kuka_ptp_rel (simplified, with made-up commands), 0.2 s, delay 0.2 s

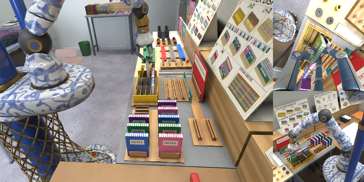R joints -26 32 6 104 -9 39 39, 482 238 140, 10 2 -99, 99 -3 10, 19, tips 0 -15 148, 16 11 148, -16 11 147. Torso joints 575. Base. Camera 498 -624 507, -9 83 -55, 100 6 -6

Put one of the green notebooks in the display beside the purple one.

PTP_REL {A1 -0.31, A2 1.79, A3 -0.36, A4 -0.06, A5 -0.30, A6 -1.74, A7 0.34}
GRIP(4.6)
